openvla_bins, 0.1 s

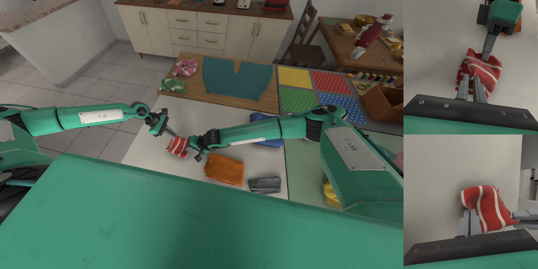R -76 78 741, -63 28 72, -75 -47 -47, 2. L -155 3 722, 56 53 63, -21 83 -51, 10. Base. Head 12 58. Camera 1502, 0 -53 -85

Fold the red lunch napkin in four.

128 128 128 128 128 128 0 127 129 129 128 128 128 13 128 128 128 128 128
